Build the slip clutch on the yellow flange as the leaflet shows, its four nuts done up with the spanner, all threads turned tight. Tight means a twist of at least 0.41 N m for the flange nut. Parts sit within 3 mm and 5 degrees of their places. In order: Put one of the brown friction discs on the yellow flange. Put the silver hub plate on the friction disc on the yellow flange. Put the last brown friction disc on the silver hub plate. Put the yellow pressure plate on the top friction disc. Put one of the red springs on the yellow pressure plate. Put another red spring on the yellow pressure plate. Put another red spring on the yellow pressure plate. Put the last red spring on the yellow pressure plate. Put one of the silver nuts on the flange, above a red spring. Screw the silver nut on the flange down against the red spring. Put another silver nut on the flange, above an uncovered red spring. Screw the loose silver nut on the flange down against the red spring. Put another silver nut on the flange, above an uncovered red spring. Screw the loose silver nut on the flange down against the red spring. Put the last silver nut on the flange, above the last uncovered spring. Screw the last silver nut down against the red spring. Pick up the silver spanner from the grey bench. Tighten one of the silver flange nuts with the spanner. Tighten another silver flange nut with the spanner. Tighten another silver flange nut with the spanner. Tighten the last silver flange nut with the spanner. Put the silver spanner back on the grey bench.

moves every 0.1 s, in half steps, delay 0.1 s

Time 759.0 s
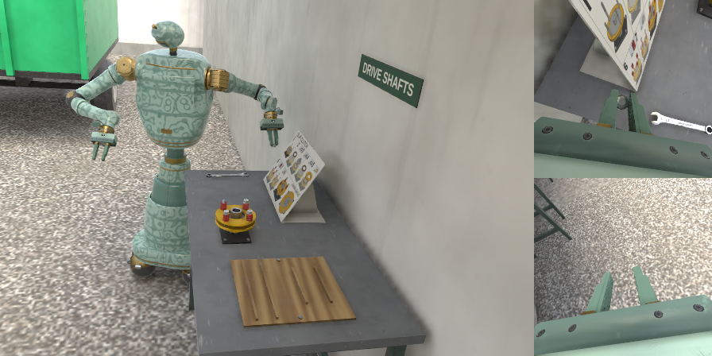C524 R320705724495570429400500507033e265660806 L524680763520579442406499466016e500641866

B504496502
B505496503
B509492506
B515486510
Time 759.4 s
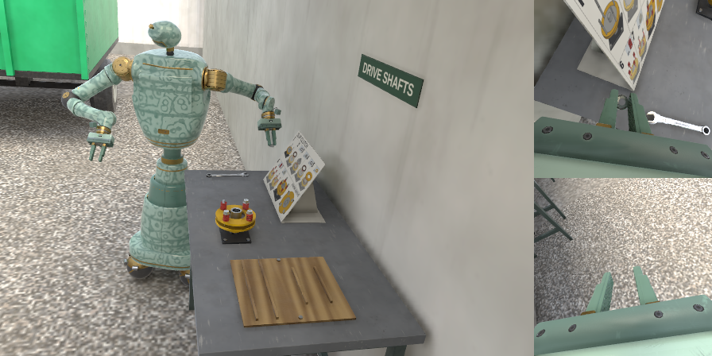C524 R319705720496570429400500506033e262660801 L522681763521579443406499465016e496641865

B521481514
B527477517
B530474519
B533471521
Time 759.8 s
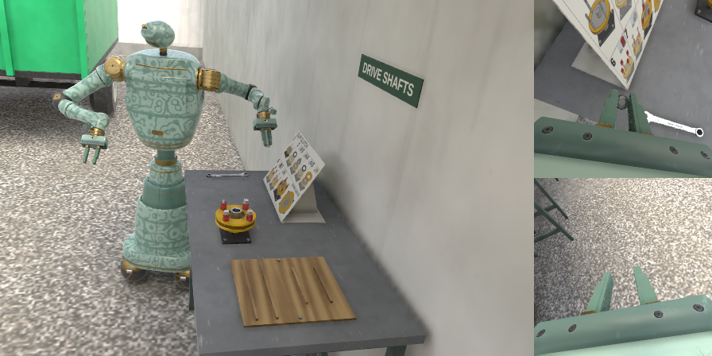C524 R314705710499570429400500502033e255660788 L516680760523579443408499461016e486641861

B535469523
B535469523
B535469523
B533471521
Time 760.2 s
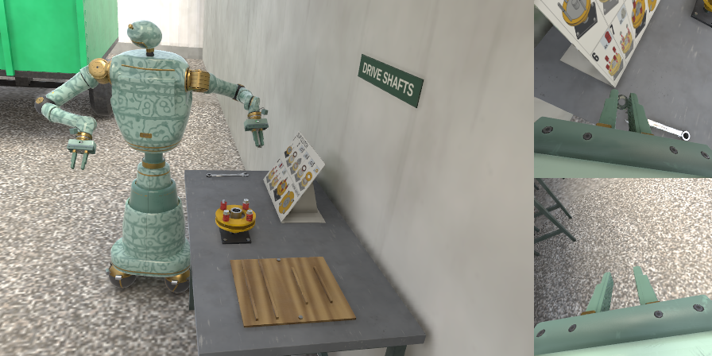C524 R308705692504570429400500495033e243660766 L506680755527579445411499455016e469641854

B530473520
B527476518
B522480514
B517484511
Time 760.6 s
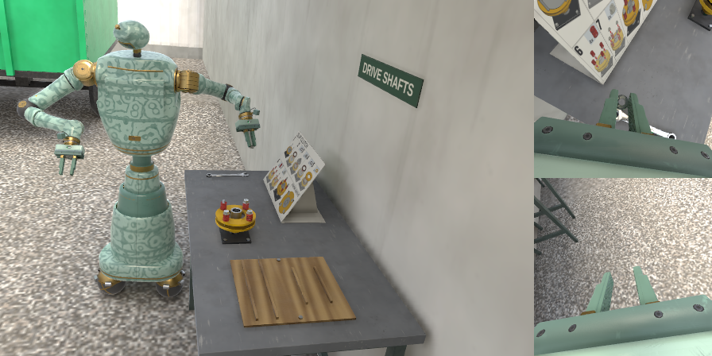C524 R304705675508570429401500489033e235660745 L497680751530579447413499450016e455641847

B511490507
B505495504
B503498502
B506499503
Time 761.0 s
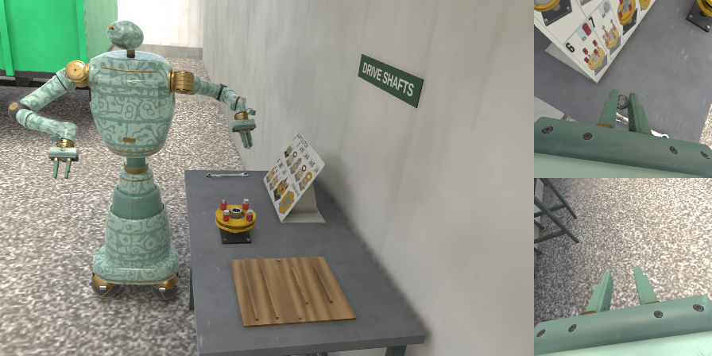C524 R302705668510570429401500486033e231660737 L494680748531579448415499448016e449641844

B511498505
B516495507
B521494510
B525493512
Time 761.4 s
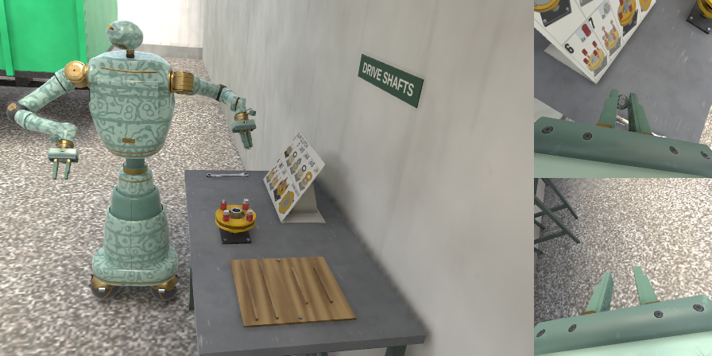C524 R303705663511570429401500485033e231660731 L494681746532579448415499447016e447641841

B528492514
B531491515
B533491516
B535490517
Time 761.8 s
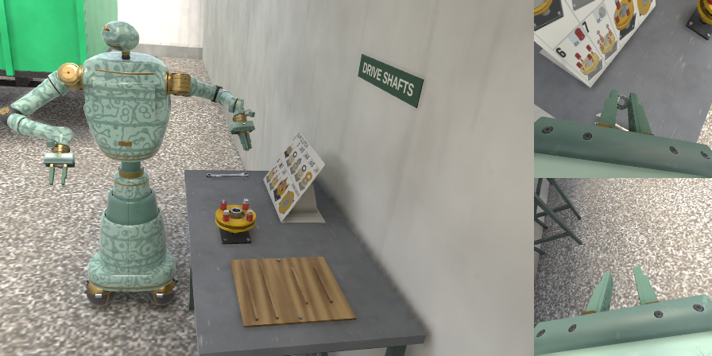C524 R306705649514570430402500481033e231660714 L493680740534579449418499443016e443641833

B536490518
B537490518
B536490517
B535490516
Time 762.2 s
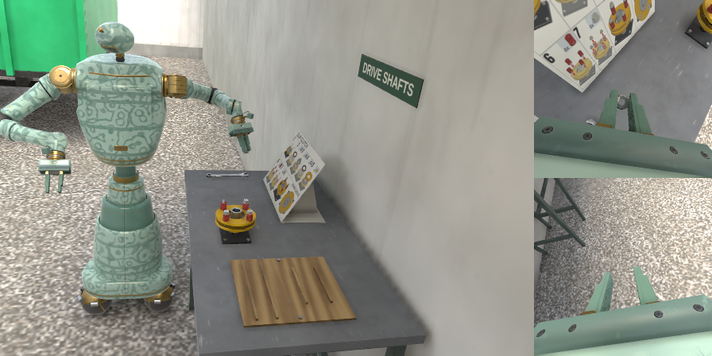C524 R311705631517570431403500476033e233660692 L493680732537579451421499439016e438641822

B533491516
B531491515
B527492513
B523493511
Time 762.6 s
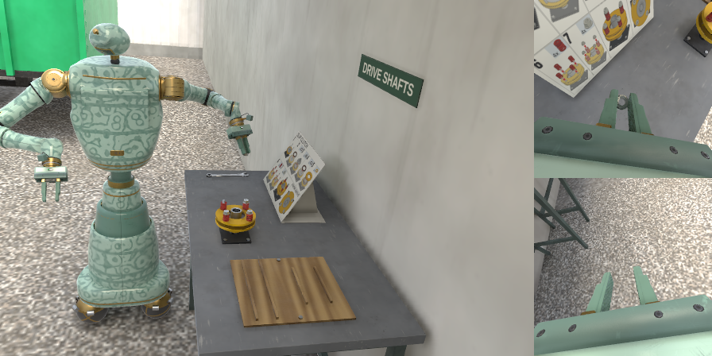C524 R316705615521570432404500471033e235660672 L493680724539579453424499435016e433641812

B519495509
B515496507
B510497505
hold
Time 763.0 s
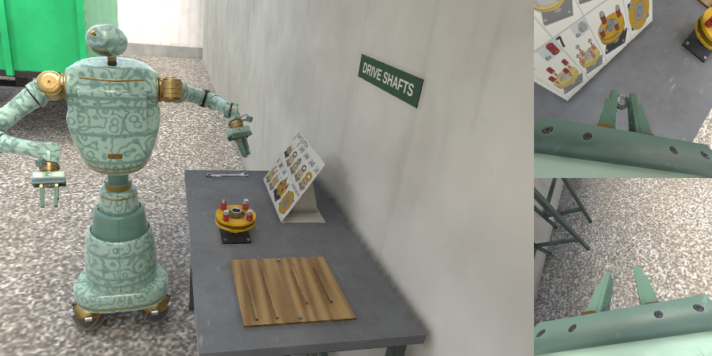C524 R319705605523570432405500468033e237660660 L493680719540579454426499433016e431641805

B503500502
B505500503
B510499505
B516498507
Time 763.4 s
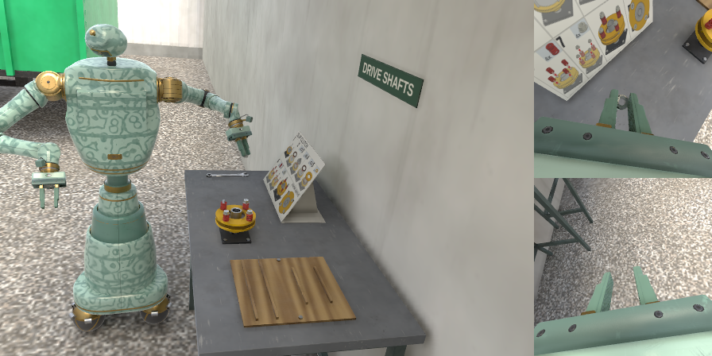C524 R320705603523570432405500468033e238660657 L493680719541579455426499432016e431641804

B520498510
B524497512
B528497514
B531497515
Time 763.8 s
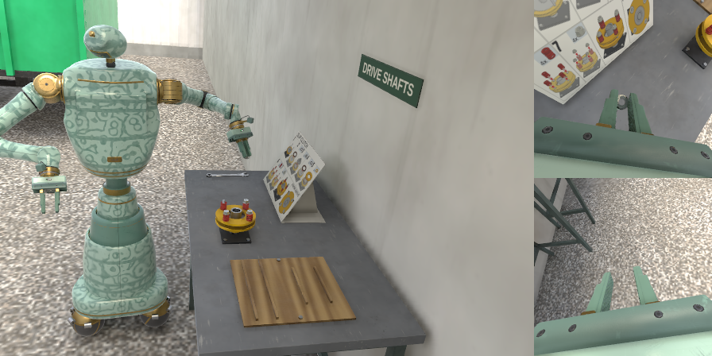C524 R325705594525570433406500465033e241660646 L495680715542579456428499430016e430641798

B533497516
B535497517
B536497518
B537496518
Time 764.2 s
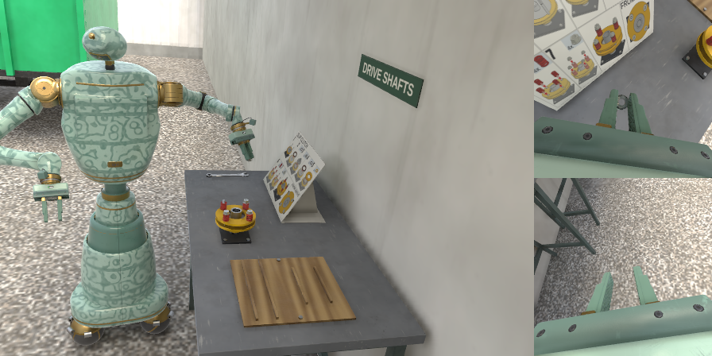C524 R335705579528570434408500460033e248660627 L498680708544579458432499427016e429641788

B536496518
B535497517
B533497516
B531497515
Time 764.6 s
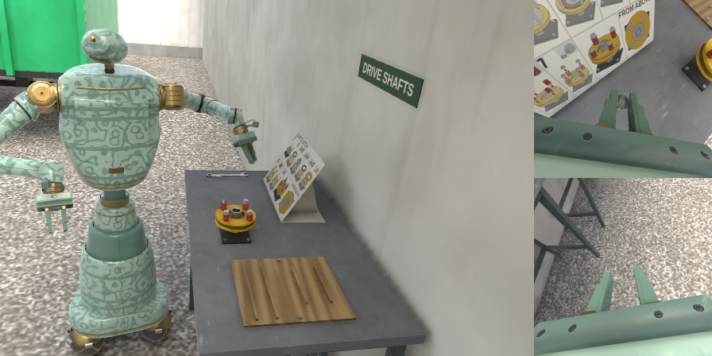C524 R346705564532570436410500456033e257660606 L502680701546579460436499423016e429641777

B528497514
B524498512
B520498510
B516498508
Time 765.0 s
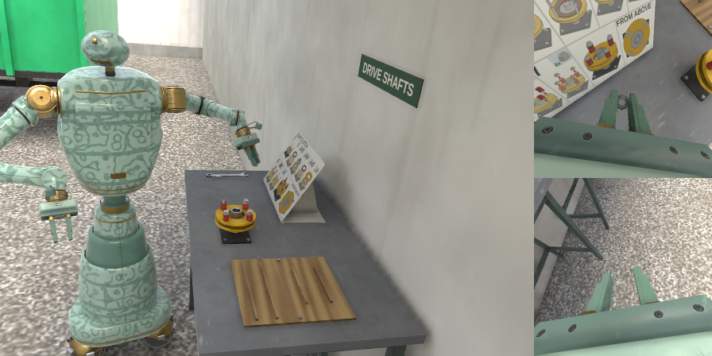C524 R355705552535570438412500452033e265660591 L506680696548579462439499421016e429641769

B511499505
B506500503
hold
hold
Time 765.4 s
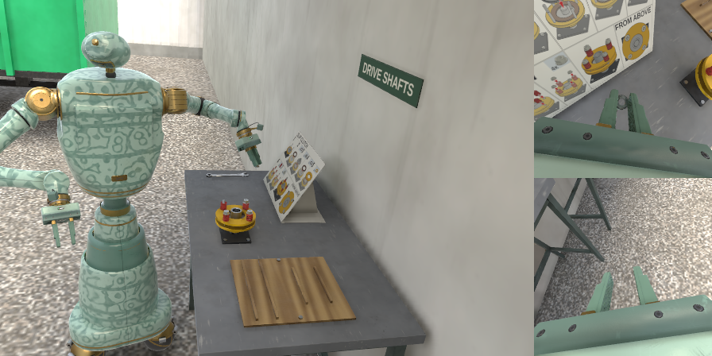C524 R360705547536570438413500450033e268660584 L507680693549579463440499420016e430641765

hold
hold
hold
hold
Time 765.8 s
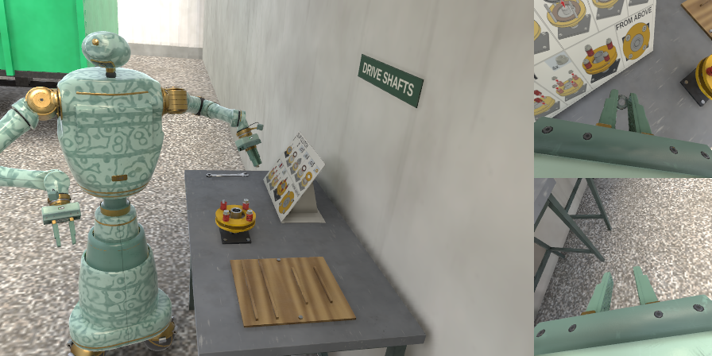C524 R360705547536570438413500450033e268660584 L507680694549579463441499420016e430641765

hold
L496492498501528502500e498514497
L493484493502556503500e505534487
L492476491504560502500e518540480
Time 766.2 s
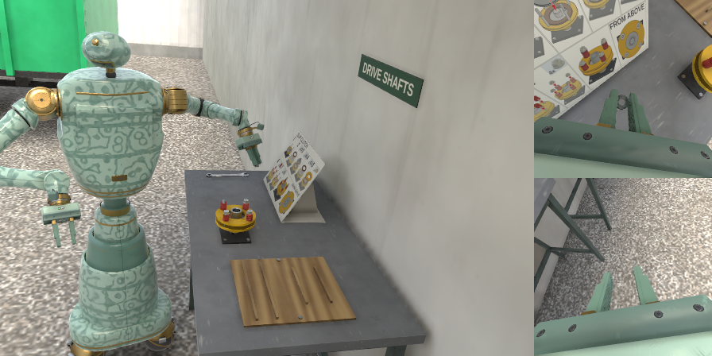C524 R360705547536570438413500450033e268660584 L507679693542580458430499429016e430642765

L489472491504552502500e528574459
L488470489505548504500e540598438
L483466475504544502500e550566446
L479466459503542501500e552522466
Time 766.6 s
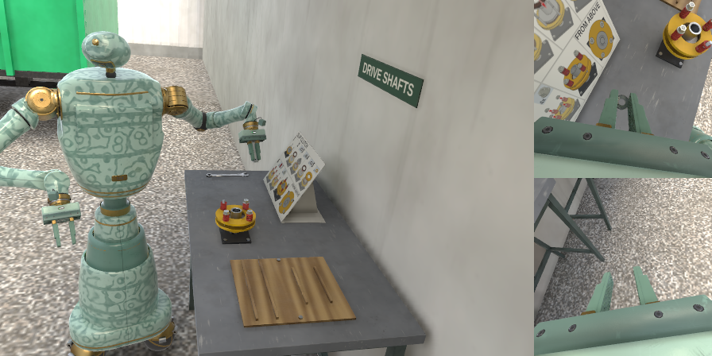C524 R360705547536570438413500450033e268660584 L504673691522582447408500461016e435657757

L469478437500534500500e545522464
L462494417497522499500e536536453
L457508403496514501500e528534456
L456518397496510501500e526526460
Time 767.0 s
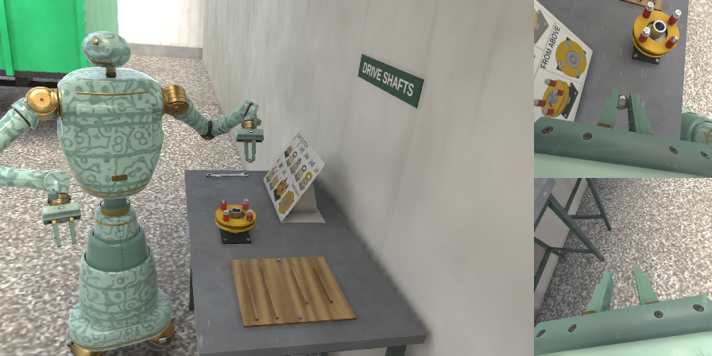C524 R360705547536570438413500450033e268660584 L497670676511581443402500482016e445664748

L456522397497508499500e526524460
L456524397497506499500
L455524395496506501500
L456522397496508501500
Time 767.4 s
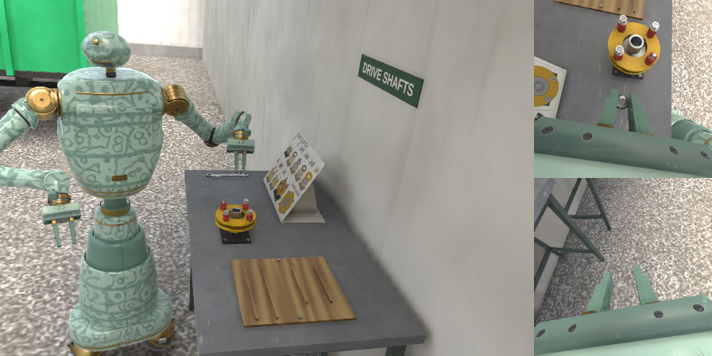C524 R360705547536570438413500450033e268660584 L488675653507580441401500488016e451669739

L456520401497508499500e538514442
L458520407497508499500e534514440
L467518428498508501500e522514451
L477518453498506501500
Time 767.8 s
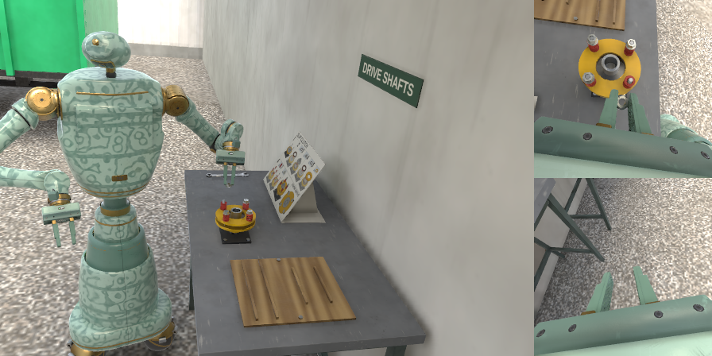C524 R360705547536570438413500450033e268660584 L479680632503580440400500495016e460672727

L489512476498504501500
L495506493
hold
hold
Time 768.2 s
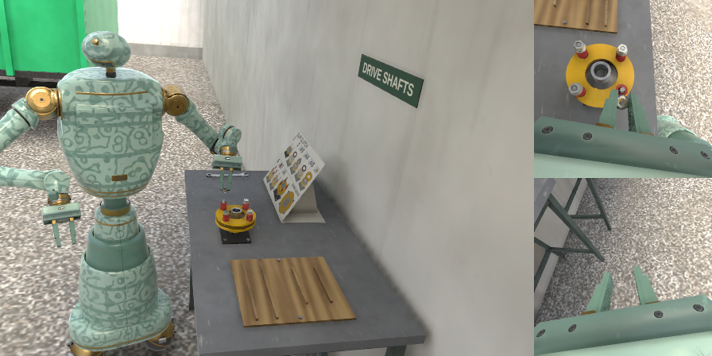C524 R360705547536570438413500450033e268660584 L477682628501579439400500498016e461674722

L500502483
L500508468
L500516468
L500520478
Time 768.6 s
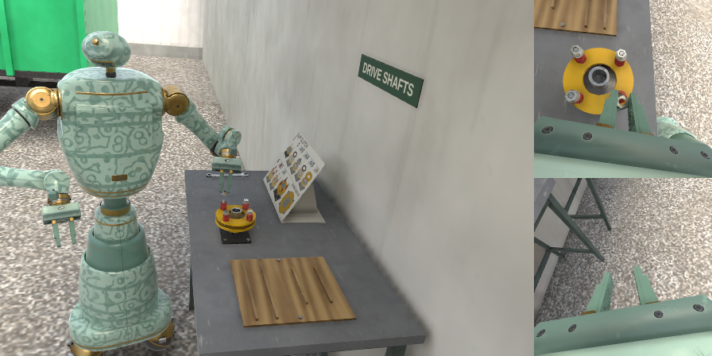C524 R360705547536570438413500450033e268660584 L477683623501579439400499497016e462674719

L498520489
L499518498
L498516501e484514499
L501514502e486514497
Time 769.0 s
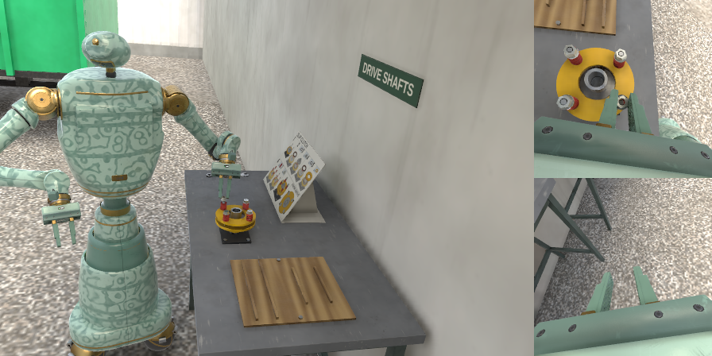C524 R360705547536570438413500450033e268660584 L477688621501579439400499497016e460677717

L500508500
hold
hold
L498502501500500500513
hold
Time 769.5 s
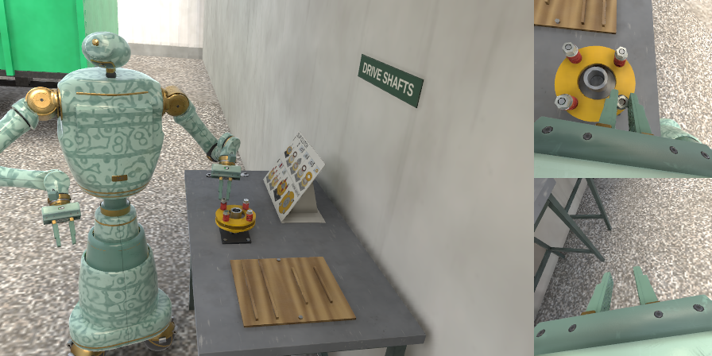C524 R360705547536570438413500450033e268660584 L477689621501579439400499497016e458679717

hold
hold
L503498501506486501500
L504496499516460501500e524488479
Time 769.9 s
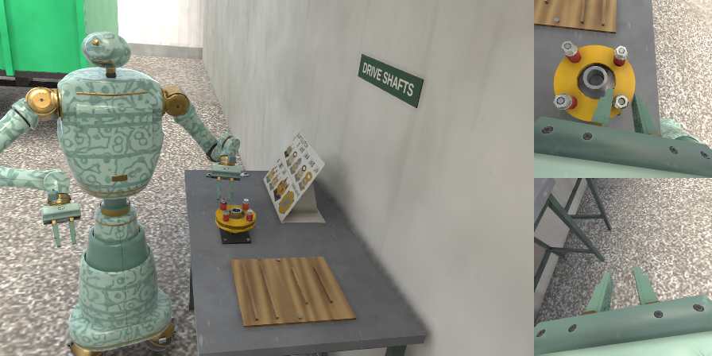C524 R360705547536570438413500450033e268660584 L477690621502580439400499496029e458679717

L504496499522440504500
L504498499523432506500e542480449
L506502501521428510500
L505502504519426514500
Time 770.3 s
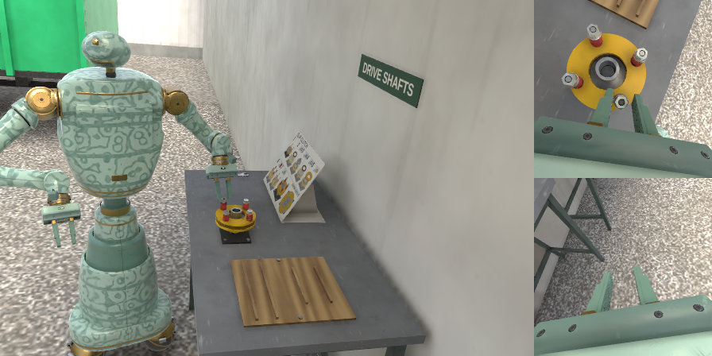C524 R360705547536570438413500450033e268660584 L478689621521588458411499453029e465676710

L503500505519422516500
L505498504517420517500
L505500504512418521500e563426457
L503502508508414522500
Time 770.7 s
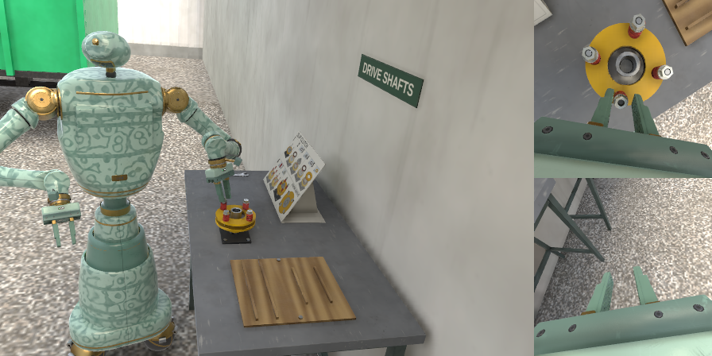C524 R360705547536570438413500450033e268660584 L479690621526595485452499412029e476667697

L500502510506410523500
L496500508501406523500
L492500506498404521500e514472493
L491500504494402519500e508482502
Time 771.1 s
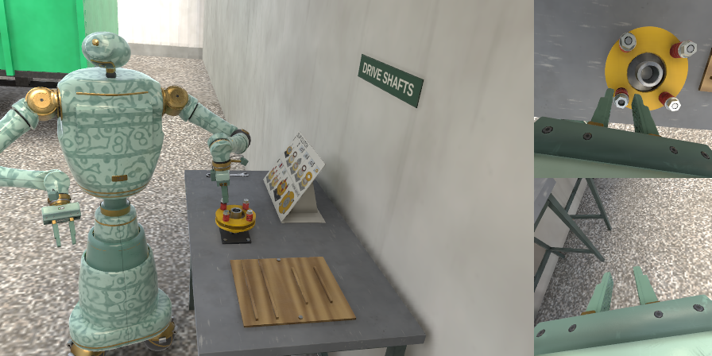C524 R360705547536570438413500450033e268660584 L479690623513599502518499402029e486653692

L491500501493400515500e507482507
L494500499492398510500e507482510
L495500496492394506500
L496500498492394503500
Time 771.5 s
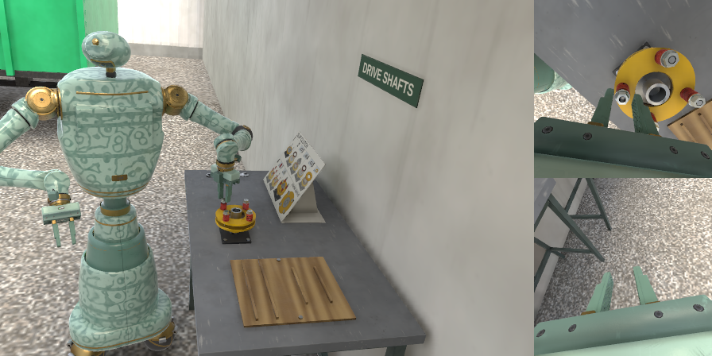C524 R360705547536570438413500450033e268660584 L477690623501600501581500442029e487649692

L497498499497394502500
L500498500498392501500e505488504
L500500500500392500500
L498500501500394500500
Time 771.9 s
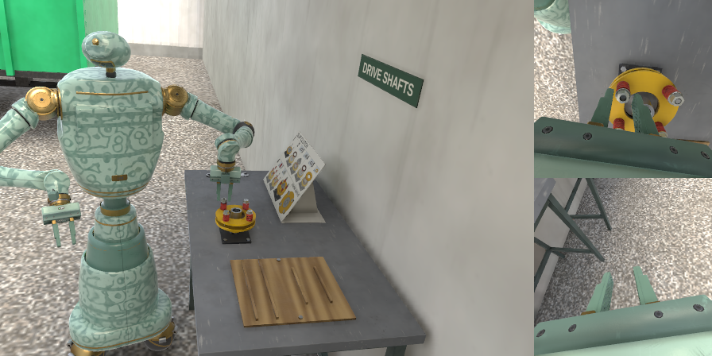C524 R360705547536570438413500450033e268660584 L477690623500600500598501519029e489645694

L500498500500394500500
L500498500499392498500
L498498501500416500500
L498500501500460500500
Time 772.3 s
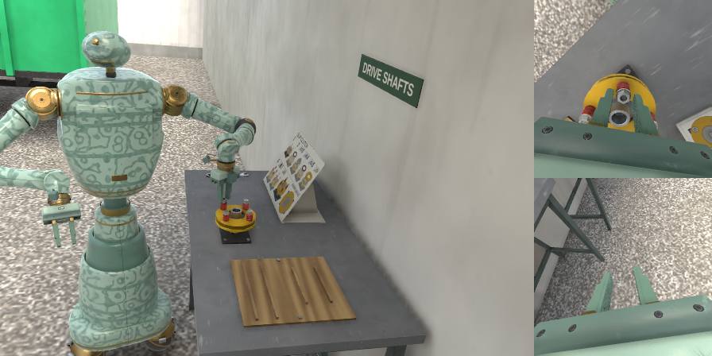C524 R360705547536570438413500450033e268660584 L477690623500600500556500583029e490642694

hold
hold
hold
L501498502
L501498502500500500484
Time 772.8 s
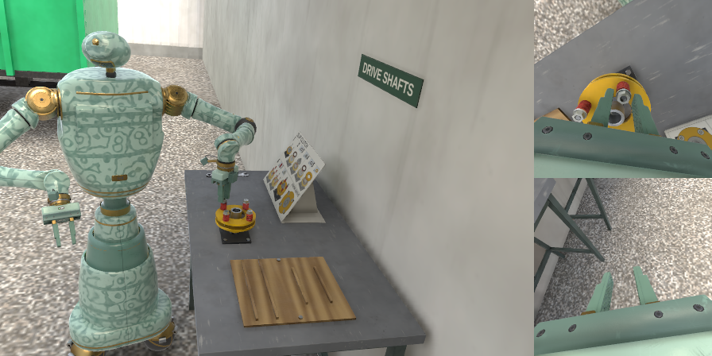C524 R360705547536570438413500450033e268660584 L477690623500600500548500588029e490641694

hold
hold
hold
L498500501500508500500
L498500501500546500500e497512502
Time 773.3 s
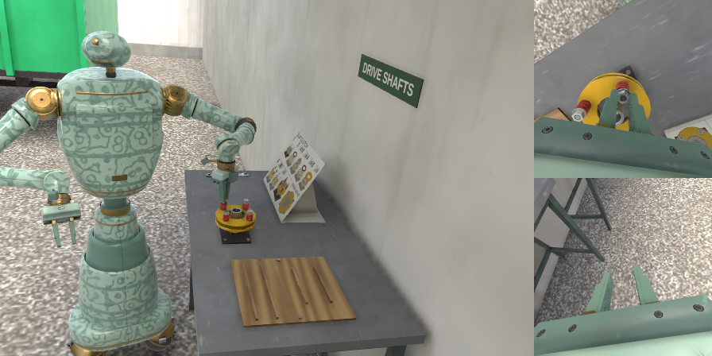C524 R360705547536570438413500450033e268660584 L477690623500600500548500588016e490641694

L498500501500586500500
L498500501500606500500
L498500501501610502500
L498500501501610502500e493520500
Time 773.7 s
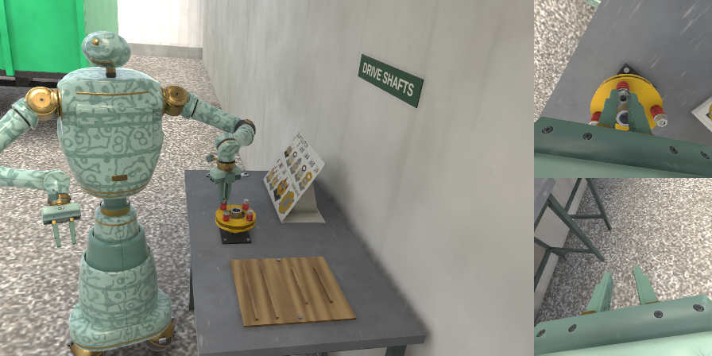C524 R360705547536570438413500450033e268660584 L477690623500600499586500551016e490643694

L498500501500610500500
L498500501500608500500
L498500501500610500500e492520498
L499500503500610500500
